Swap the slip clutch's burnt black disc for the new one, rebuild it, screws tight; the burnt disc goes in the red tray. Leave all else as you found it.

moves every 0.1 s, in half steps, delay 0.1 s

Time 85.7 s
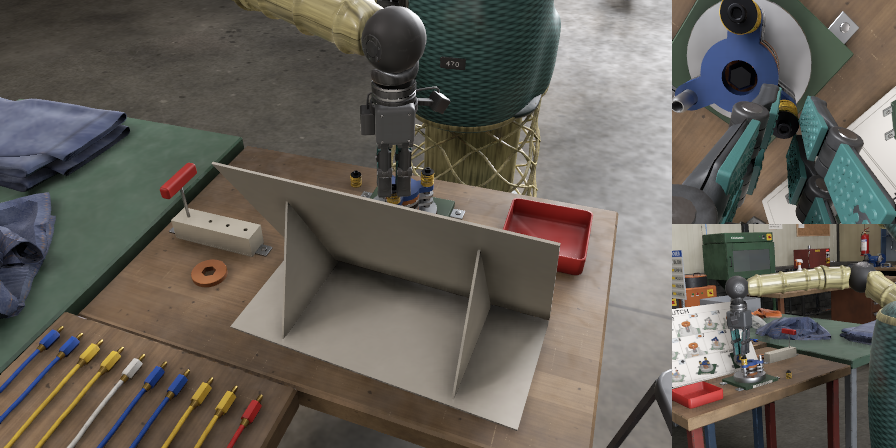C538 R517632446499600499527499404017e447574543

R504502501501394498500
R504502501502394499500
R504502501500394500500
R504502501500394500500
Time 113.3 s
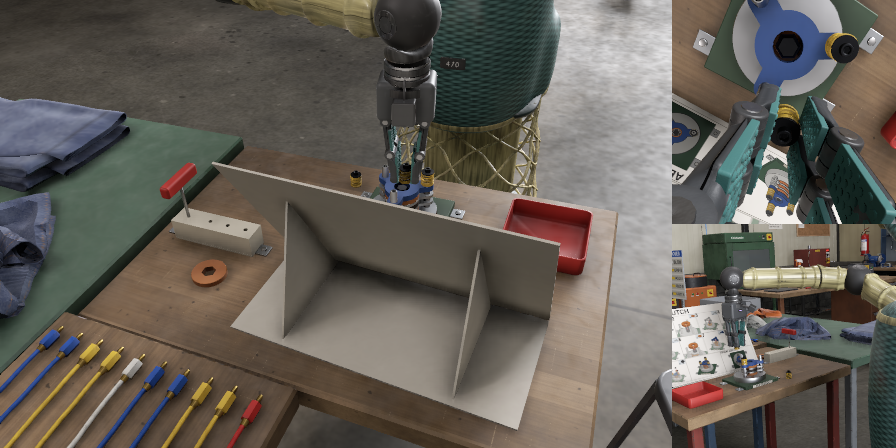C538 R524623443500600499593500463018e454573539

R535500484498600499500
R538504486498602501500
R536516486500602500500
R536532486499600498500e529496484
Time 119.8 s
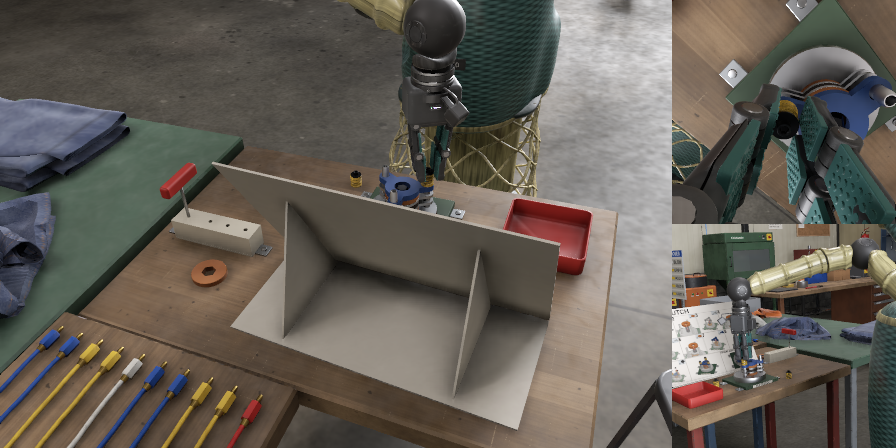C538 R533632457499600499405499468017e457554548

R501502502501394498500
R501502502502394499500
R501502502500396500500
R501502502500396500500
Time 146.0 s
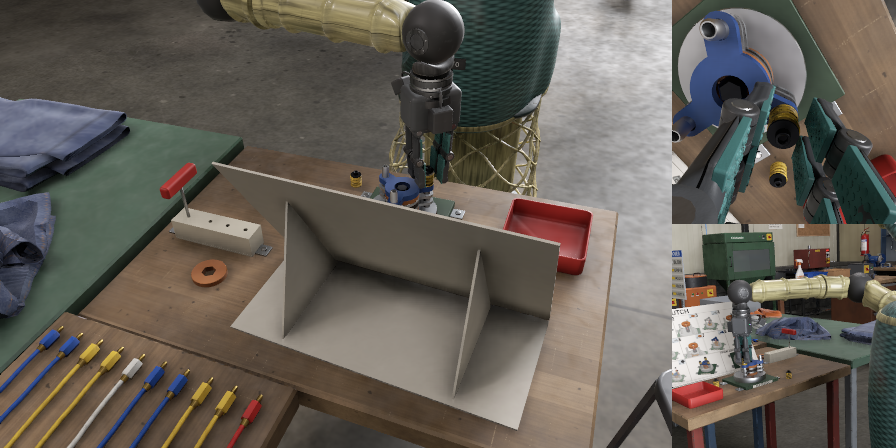C538 R532634457500600499596500527026e446583540

hold
hold
hold
hold
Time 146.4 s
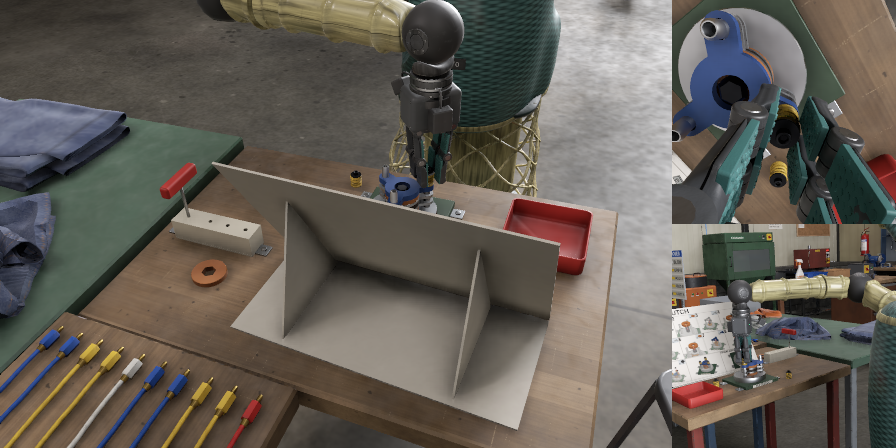C538 R532634457500600499596500527018e446583540

hold
R500480500e500500500
R502458501500504500500
R507448504500526500500
R514450507500554500500
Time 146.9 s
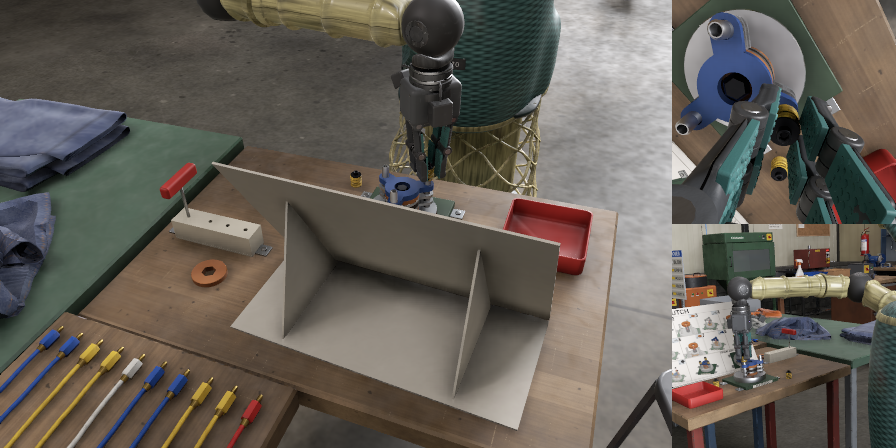C538 R533629458500600499597500523018e447580541

R521468507500576500500
R523488510500588500500
R523498510500592500500
R523500510499596498500
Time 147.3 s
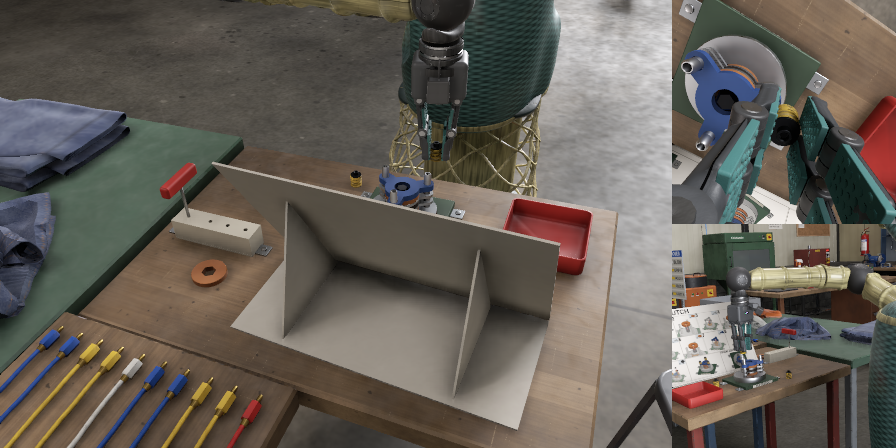C538 R537623459500600499594500465018e451571542

R523508510499596498500
R524516512500594500500
R526528512500594500500
R526538512500596500500
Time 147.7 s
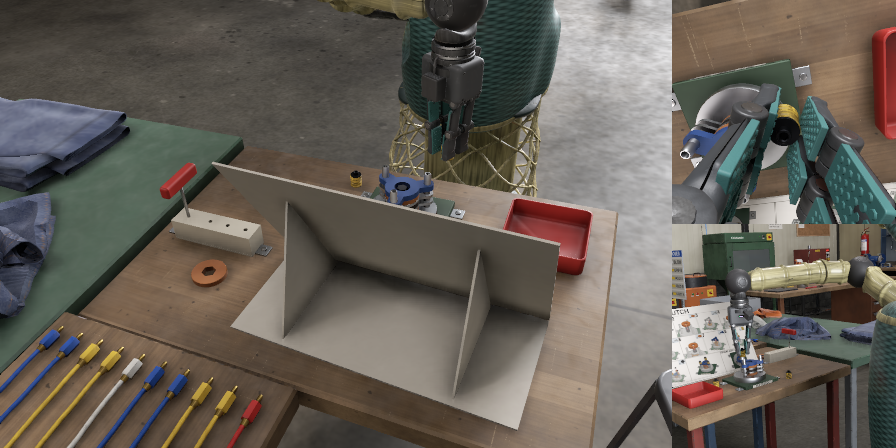C538 R542626462500600499546499411018e455565542

R523546510500596500500
R523548510499596498500
R524548512499596498500e517488495
R522550513500596500500
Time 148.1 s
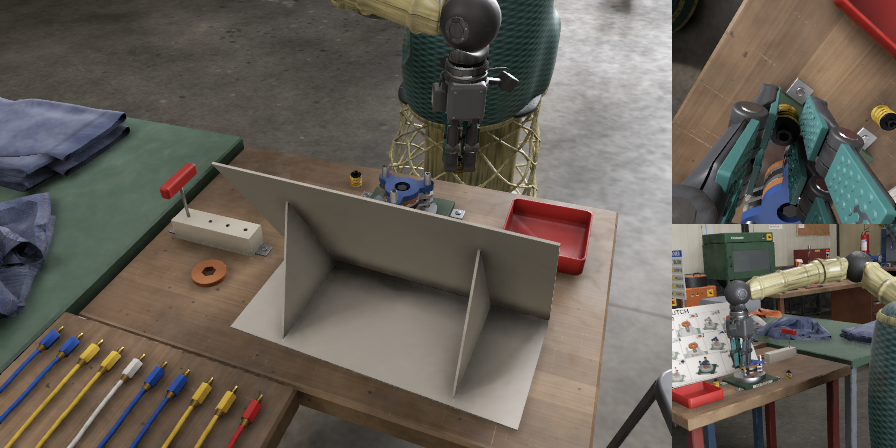C538 R548636464500600499475499403018e459561541

R522548511500586500500
R519540507500568500500
R512536507500548500500
R505534505500528500500
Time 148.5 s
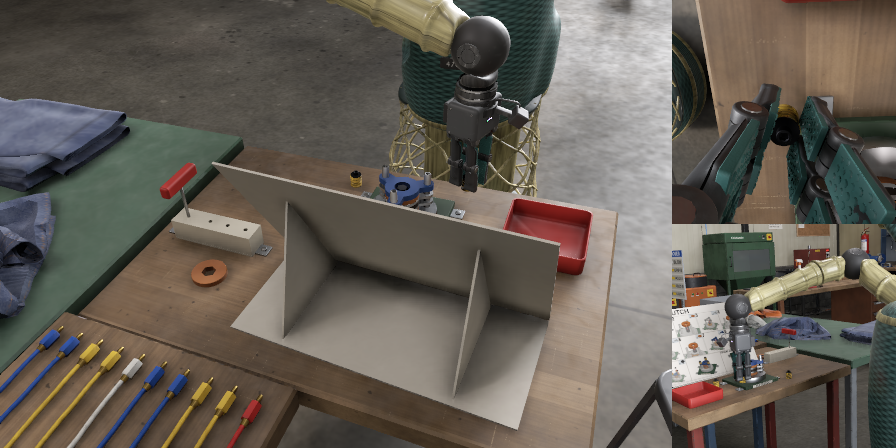C538 R552646466500600500425499434018e464559540

R502532501500512500500
R502530499
R502522499498502501500
R500510500
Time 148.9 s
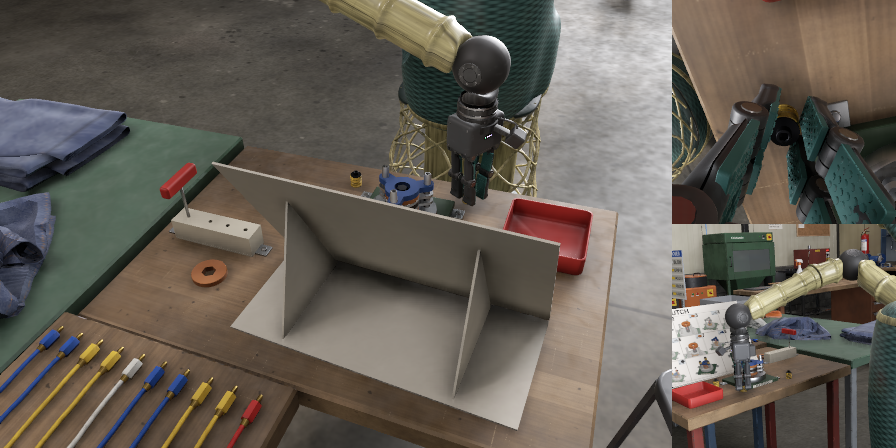C538 R553654466499600499419499441018e464560538

R501502502500500500514
hold
R500502500
hold
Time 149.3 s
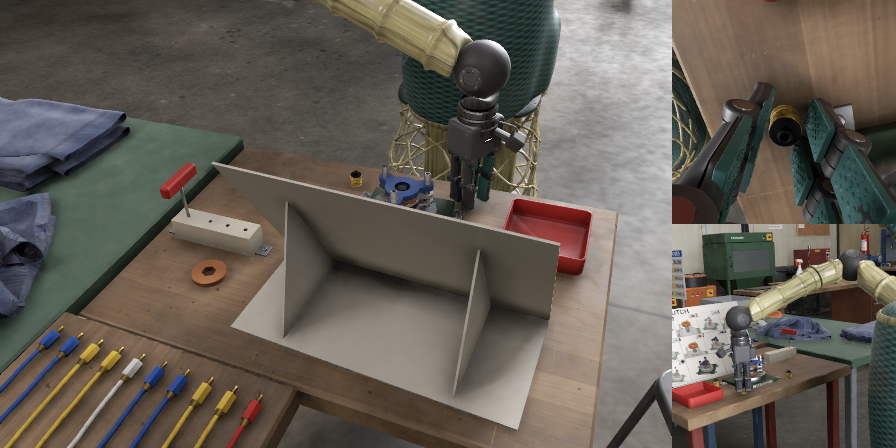C538 R553654467499600499419499441031e465560538

hold
hold
R499482498
R498458499
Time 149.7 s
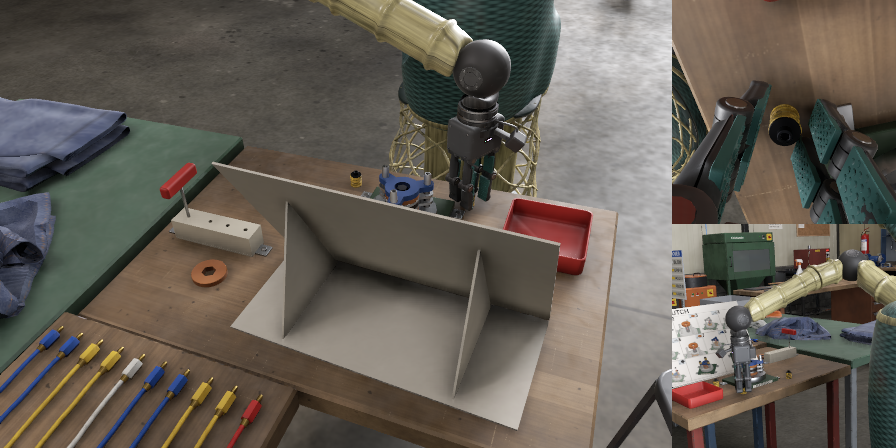C538 R553653466499600500419499441031e465560539

R493432498499496498500
R484418494500492500540
R465420485500484500540
R446434477500474500540
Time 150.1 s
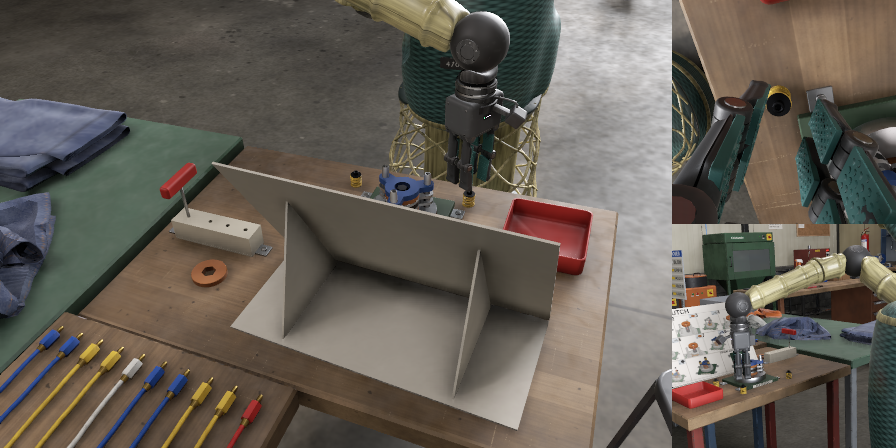C538 R550638465500600499422499437042e462555544

R425462469500464500540
R414488465500460500500
R415502463500460500500
R422502465501462502500
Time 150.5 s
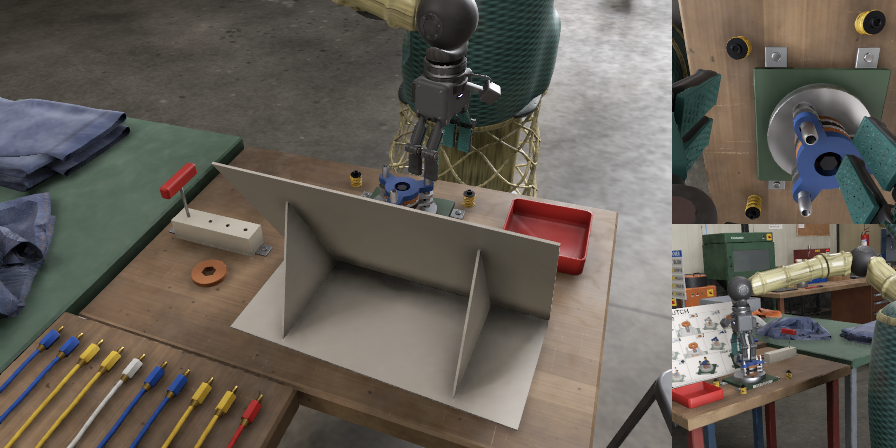C538 R533631458500600499442499419093e452560547

R440502477501470502500
R458502484500480500500
R479500491
R493500496501498502500
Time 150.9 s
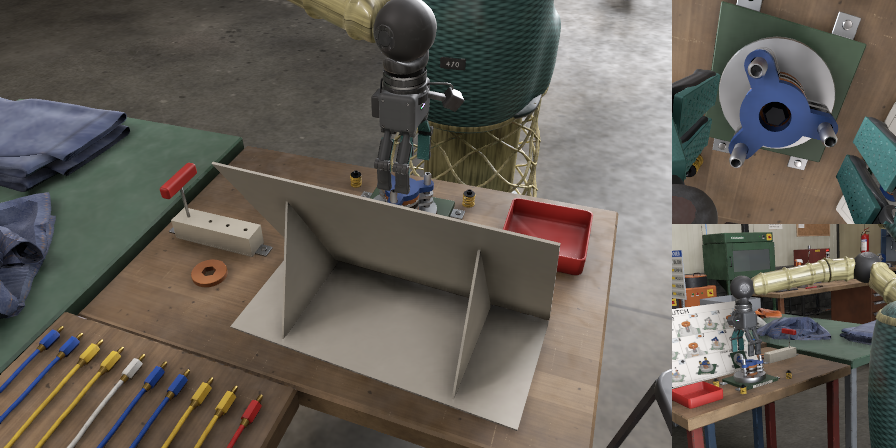C538 R521631454501600499459500409093e448564548

hold
hold
R500516500
R500534500
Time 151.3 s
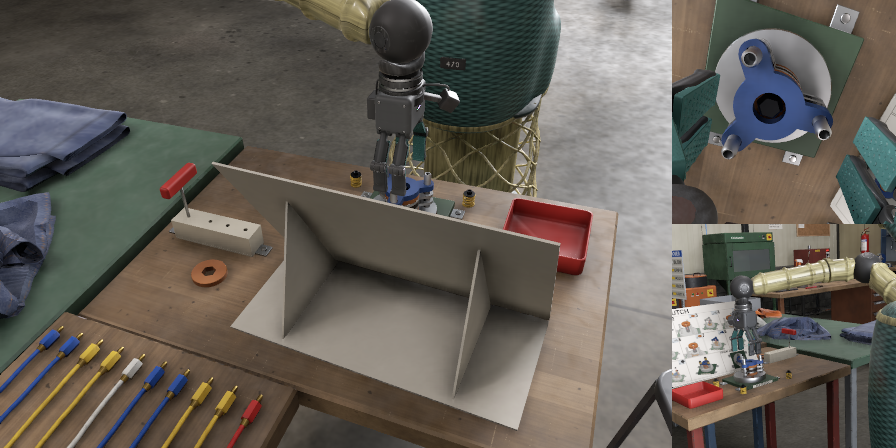C538 R521632453500600499459500409093e448564548

R500544500
R500544500
R500538500
R500532500
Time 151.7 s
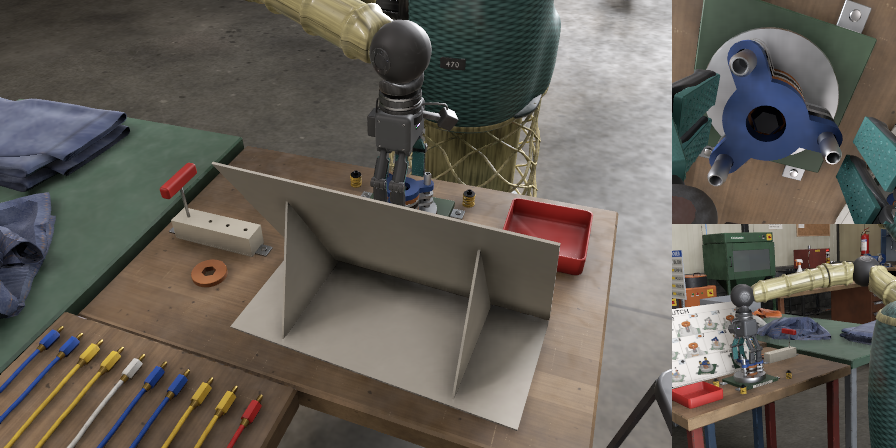C538 R521641453500600500459500409093e448568546

R501518502
hold
hold
R500500500498500501460
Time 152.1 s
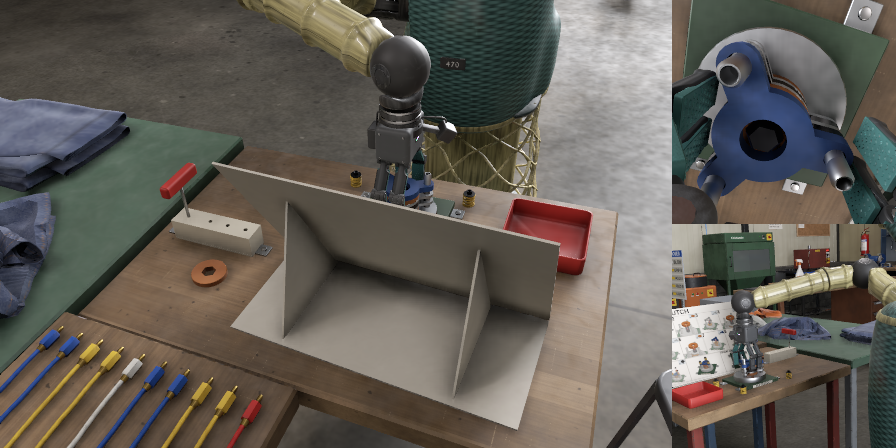C538 R521645453500600500459500409093e447569546

R500500500500500500460
R500498500500500500460
R502500499500500500460
R502500499500500500490
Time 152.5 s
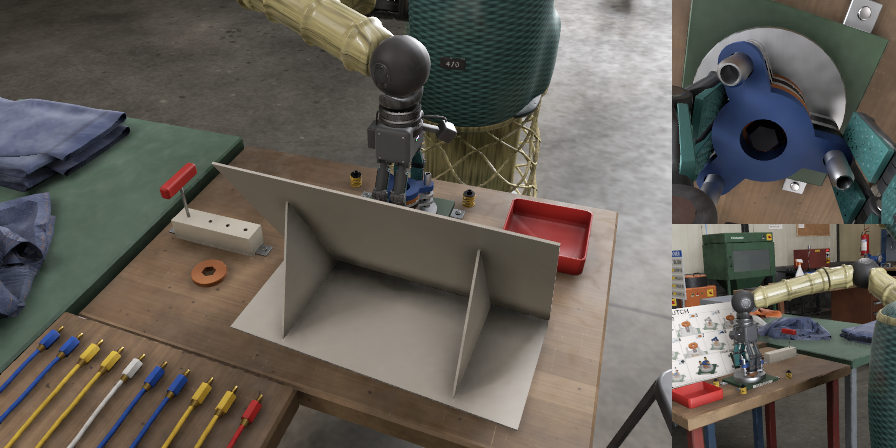C538 R521645453500600499459499409080e447569546

R502500499500500500490
R500500500500500500490
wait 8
R498482501
R498464501
R500448500
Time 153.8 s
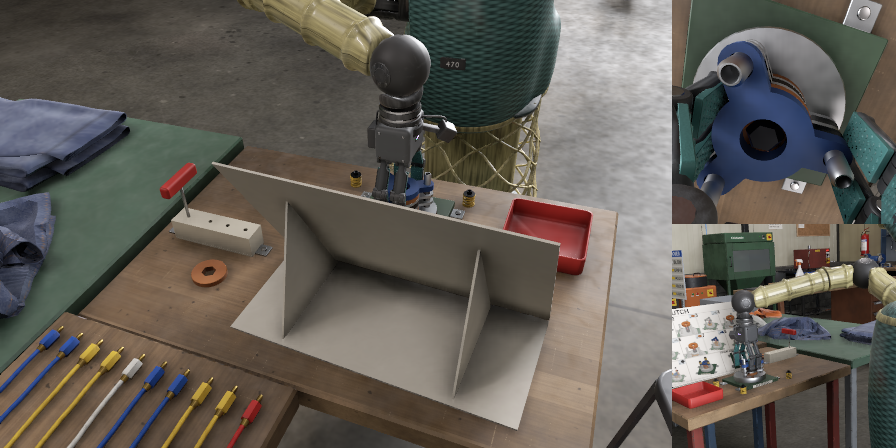C538 R521643453500600499459499409080e447568547

R498446501
R488454503
R472460510
R441474520
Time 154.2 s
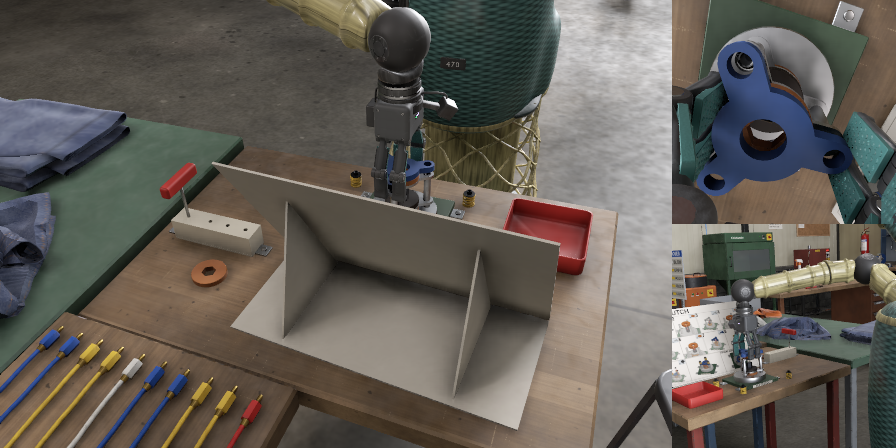C538 R520633454500600499459499409080e446564550

R422488527
R413496530
R411500532
R417518531
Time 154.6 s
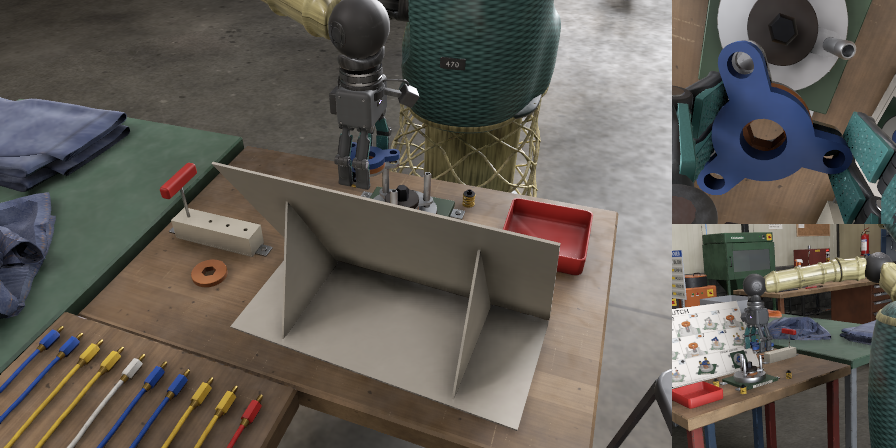C538 R502631460500600499459499409080e434565562

R424542527
R443564520e461540525
R461572515
R475564509
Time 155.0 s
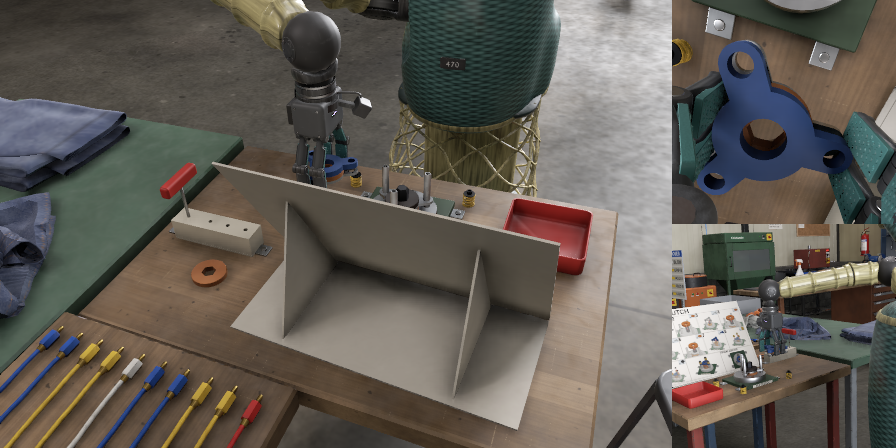C538 R487642465500600499459499409079e426573568

R487548506
R495538505
R497532503
R498528501
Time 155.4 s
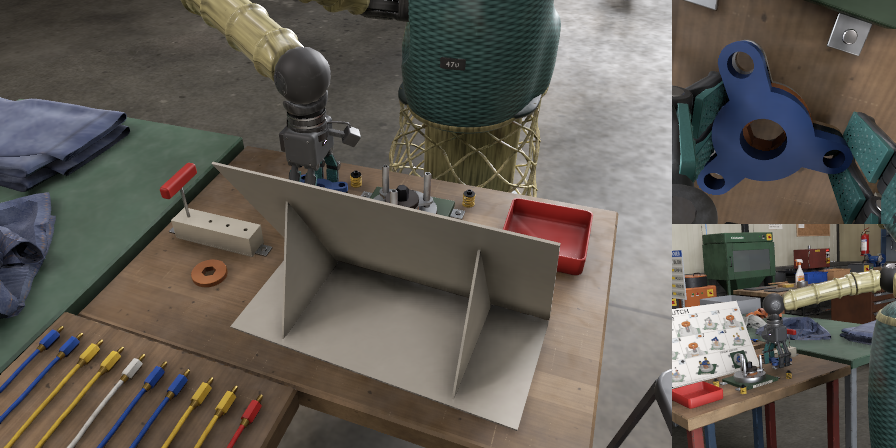C538 R484654466500600499459499409079e424577568

R500524500
R500512500
R501504502500500500515
hold
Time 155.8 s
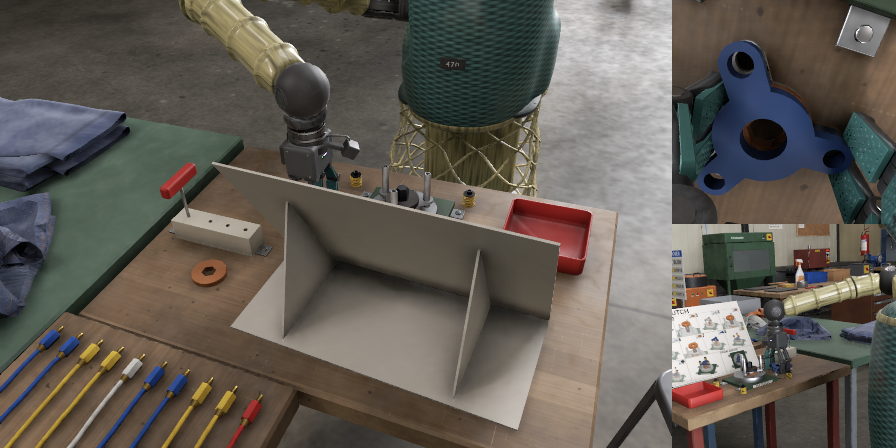C538 R484658466500600499459499409083e424578568

hold
hold
hold
hold
R502476499
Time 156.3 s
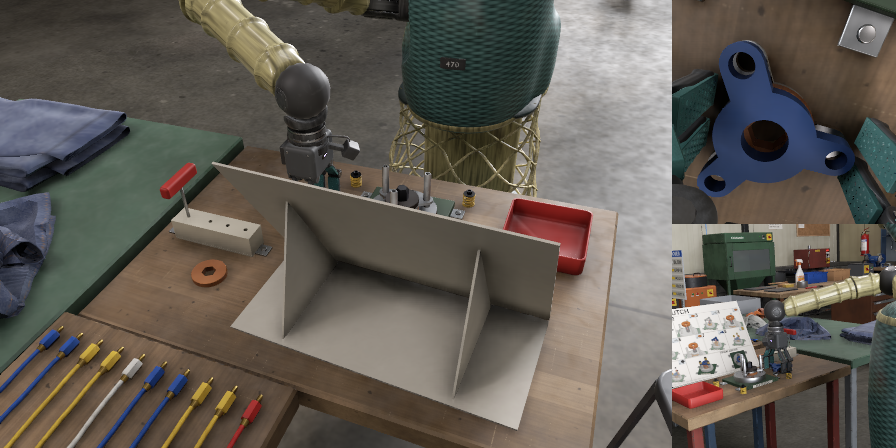C538 R484658466500600499459499409095e423578568

R502450499
R512426497500504500500
R524412496500510500475
R541410491500516500500
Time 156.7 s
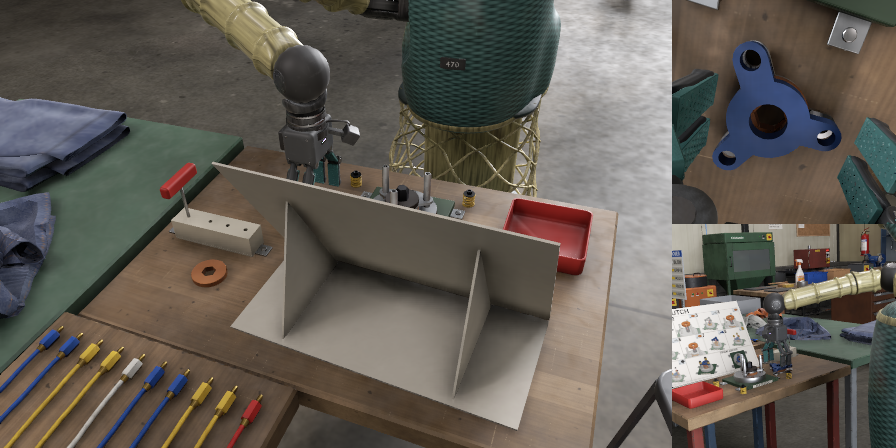C538 R485646466500600499457499410094e426571569

R559416488500524500500
R581438484502532499500
R595458483502538499500
R597478482501540502500e558470453
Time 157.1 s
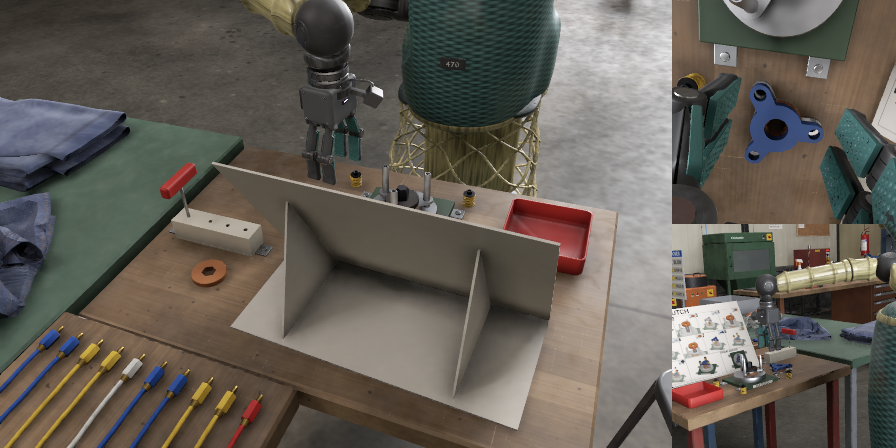C538 R500630463500600499439500420070e436561562

R591492484501538502500
R573500486500530500500
R549500491499522498500
R524498496
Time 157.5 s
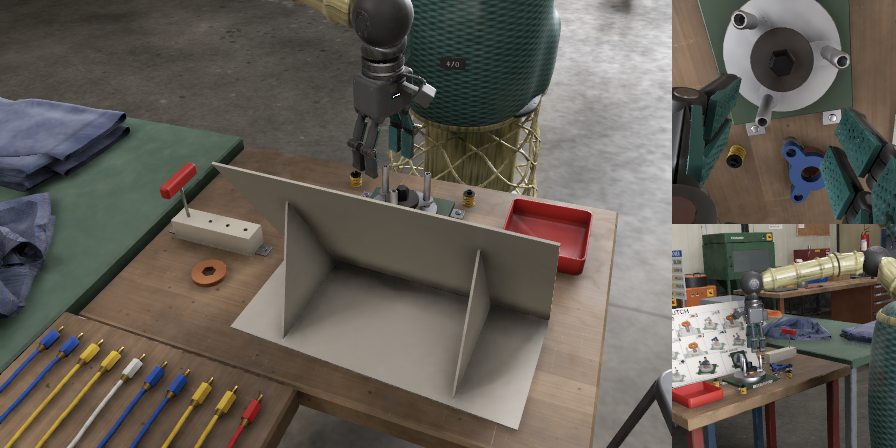C538 R517628460499600500421499439070e447557554

hold
R502500499498500501500
hold
R501500502500500500500
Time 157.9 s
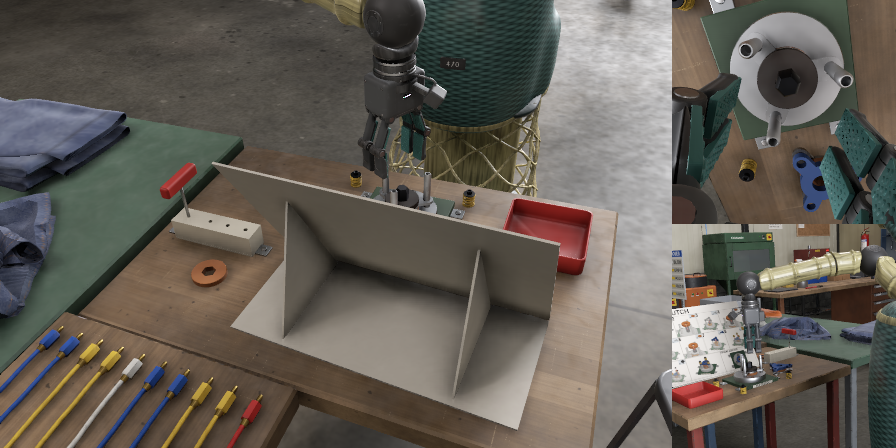C538 R519628459499600499419499441070e447557554

R500502500
R500520500
R502540501
R502556499
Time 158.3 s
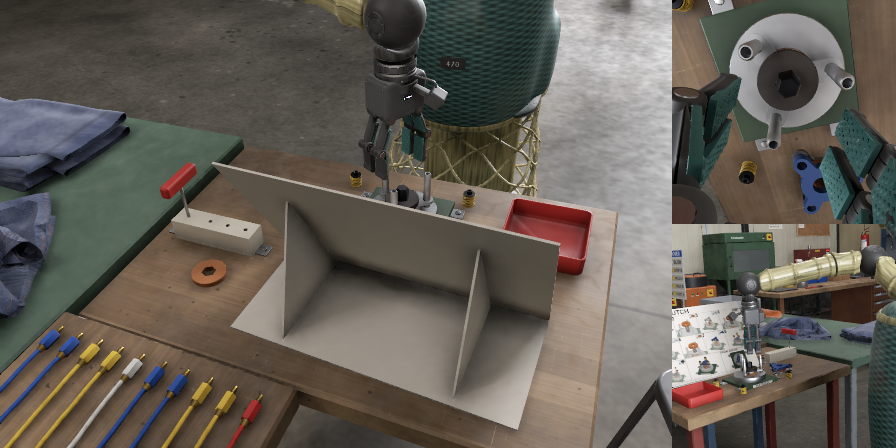C538 R520631460499600499419499441070e447559553

R500560500
R500554500
R500540500
R501522502
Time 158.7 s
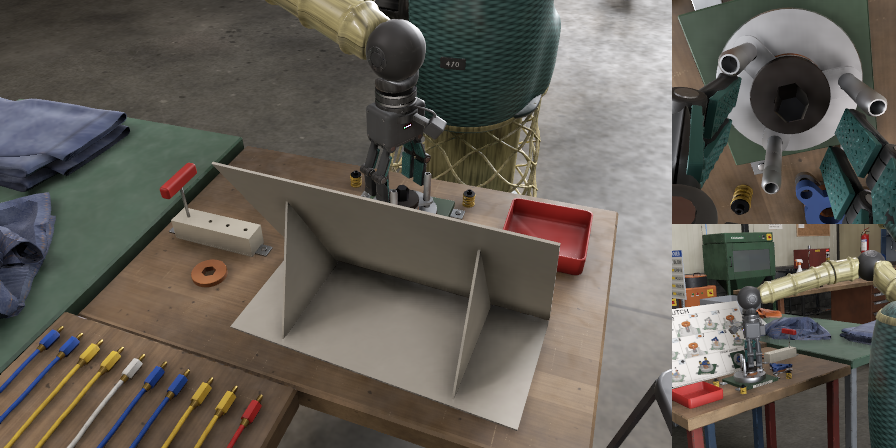C538 R520643459499600499419499441070e446563551

hold
R500500500
R500500500499500498460
R500500500499500498460
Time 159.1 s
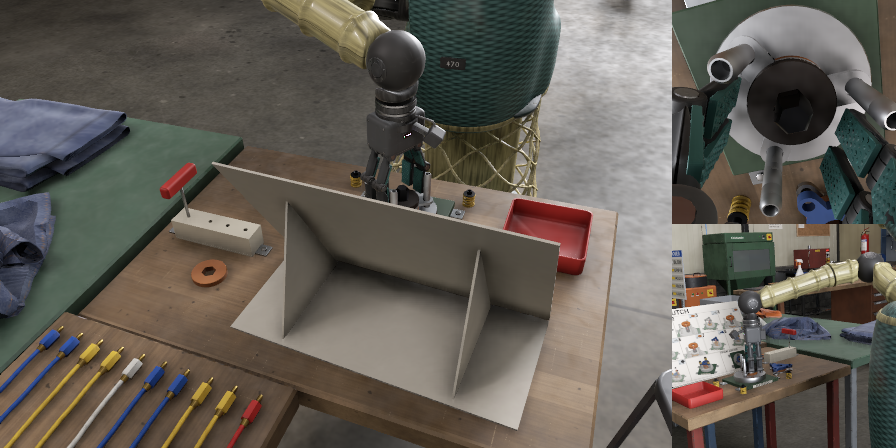C538 R520645460500600499419499441069e445564551

R500498500500500500460
R502498499500500500490
R502500499500500500490
R500500500500500500490
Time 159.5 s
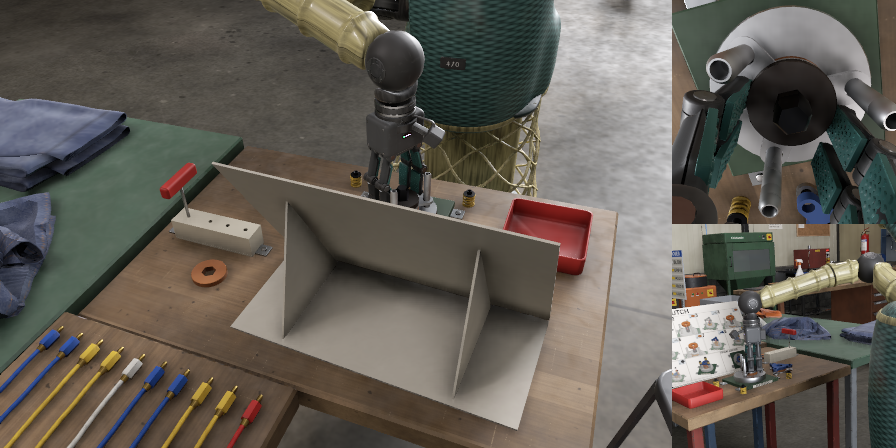C538 R520645459500600499419500441056e445564551

hold
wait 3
R500480500
R500458500
R501442502
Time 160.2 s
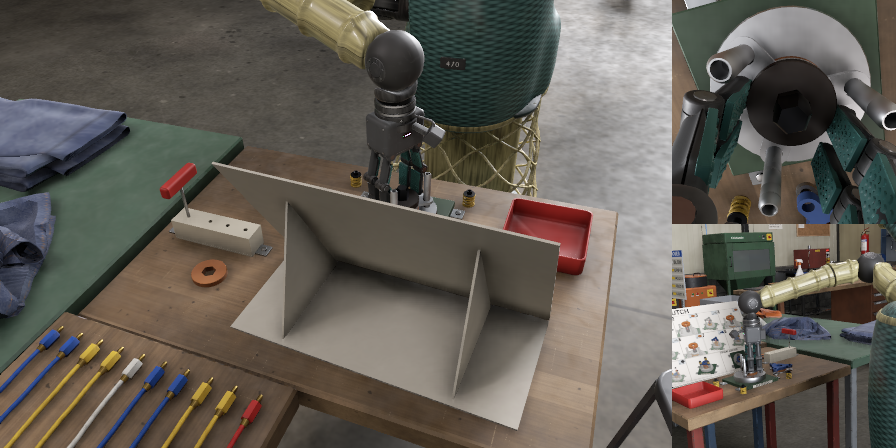C538 R519641459500600499419500441056e446562552

R504440501
R521450492500494500500
R541462485501488502500
R565480474501484502500
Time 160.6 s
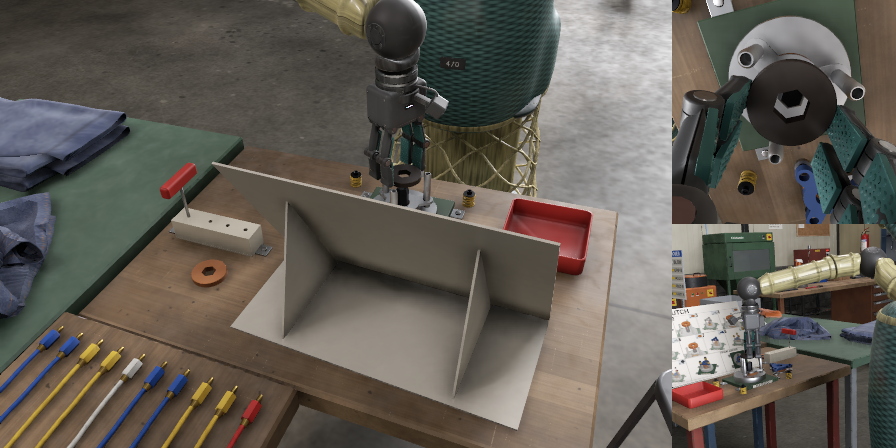C538 R522631459500600499421500439056e450558551

R585494469500478500500
R591502467500476500500
R591504467498476501500
R591512467498476499500
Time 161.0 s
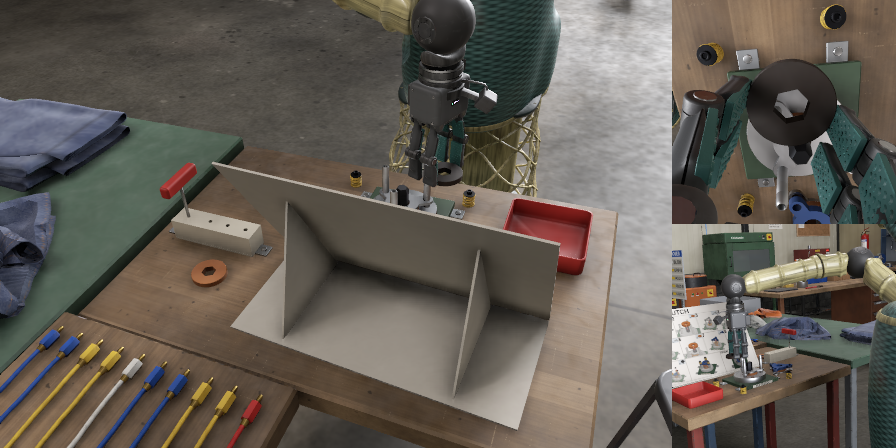C538 R543629451499600500434499425056e464559539

R589522468499476498500
R587530468500478500500
R585534469498478501500
R579534472498478499500
